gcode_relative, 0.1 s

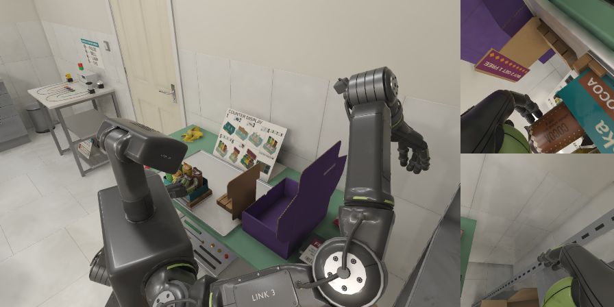R 527 -219 1375, 0 0 -100, 98 -19 0, 96, tips 15 -12 123, 21 106 124, 4 106 125, -12 107 122, -28 105 102. L 260 473 961, 73 68 6, -69 73 -1, 58, tips 15 -10 124, 24 -83 125, 6 -84 126, -10 -41 65, -22 -40 59. Base. Camera 12 -508 1732, 36 76 -54, 90 -45 -2

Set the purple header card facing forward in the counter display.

T1 G91 G1 X0.3 Y0.0 Z-0.3
T2 G91 G1 X-0.2 Y-0.2 Z4.5
T2 M100 (little) 1.0 0.0 -0.3
